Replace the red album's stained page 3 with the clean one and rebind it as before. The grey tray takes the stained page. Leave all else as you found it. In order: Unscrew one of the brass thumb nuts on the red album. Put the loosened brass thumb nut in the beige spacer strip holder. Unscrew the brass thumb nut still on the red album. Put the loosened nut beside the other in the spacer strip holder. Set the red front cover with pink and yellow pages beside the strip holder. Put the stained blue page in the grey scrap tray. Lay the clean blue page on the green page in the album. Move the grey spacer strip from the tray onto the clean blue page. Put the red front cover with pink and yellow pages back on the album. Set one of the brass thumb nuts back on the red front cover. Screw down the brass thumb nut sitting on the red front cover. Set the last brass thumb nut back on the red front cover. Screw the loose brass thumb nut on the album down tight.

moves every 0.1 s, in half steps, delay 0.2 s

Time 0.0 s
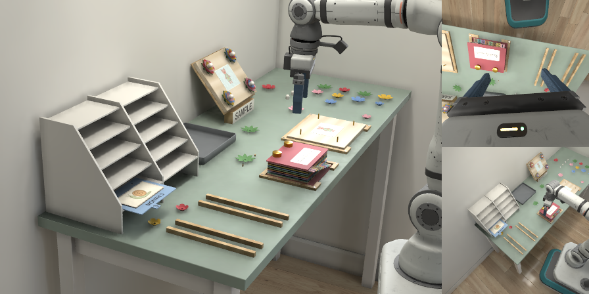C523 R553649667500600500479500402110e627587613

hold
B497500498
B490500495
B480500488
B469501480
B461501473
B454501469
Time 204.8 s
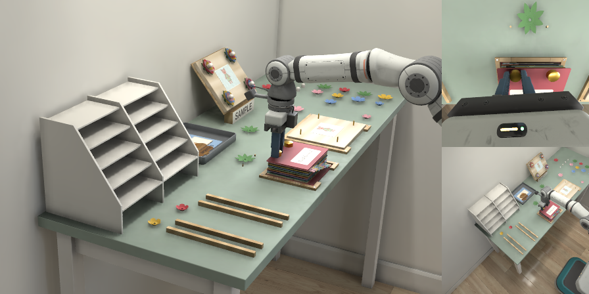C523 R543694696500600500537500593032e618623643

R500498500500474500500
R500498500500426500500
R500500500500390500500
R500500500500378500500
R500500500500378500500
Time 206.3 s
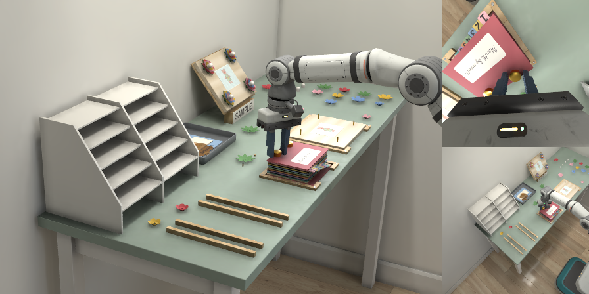C523 R543694695500600500427500432031e618623643

R502500500502378500500
R502498500500376500500
R500498500500376500500
R500500500502378500500
R500500498502378500500
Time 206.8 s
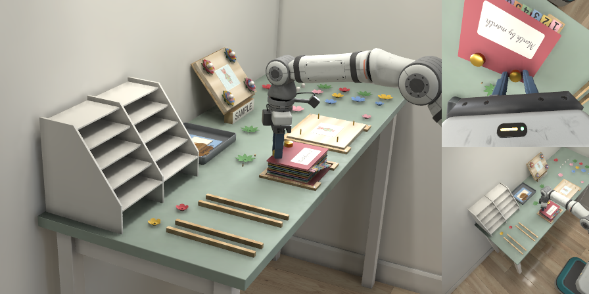C523 R543694696500600500529500404031e618623643

R500498500500376500500
R500498500500376500500
R500500500500378500500
R500500500502378500500
R500500500502378500500
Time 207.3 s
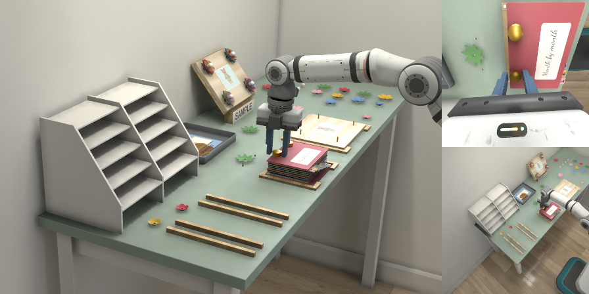C523 R543694695500600500599500485031e618623643

R502500500500376500500
R500498500500404500469
R500500500500452500500
hold
hold
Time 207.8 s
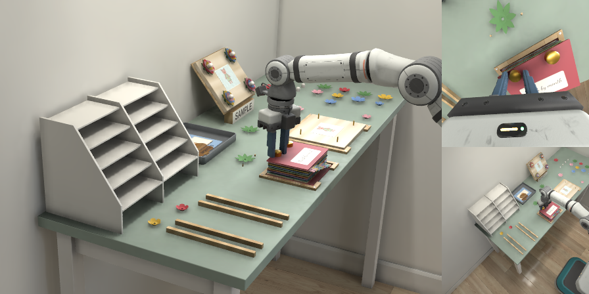C523 R543694696500600500575500566030e618623643

hold
hold
R500498500500526500500
R500498500500574500500
R500498500500610502500
R500498500500620502500
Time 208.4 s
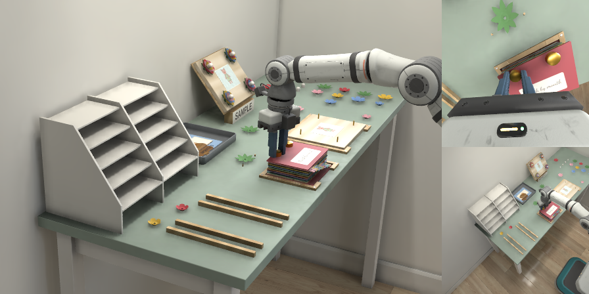C523 R543694695500600500583500556024e618623643

R500498500500622500500
R500498500498624500500
R500498500498624502500
R500498500500622500500
R500498500500622500500
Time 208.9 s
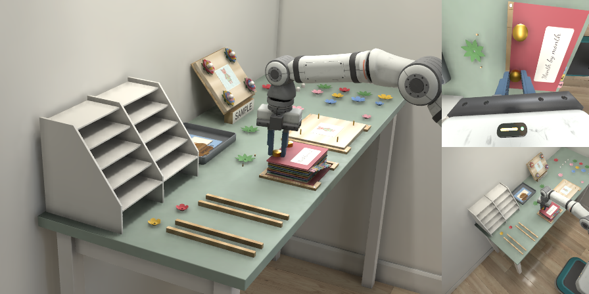C523 R543694695500600500587500451024e618623643

R500498500500624500500
R500498500500624500500
R500498500500622500500
R500498500500622502500
R500498500500624502500
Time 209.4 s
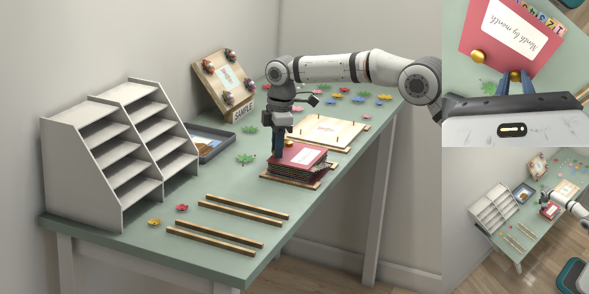C523 R543694696500600500494500400024e618623643

R500498500498624500500
R500498500498622500500
R500498500500622500500
R500498500500624502500
R500498500500624502500
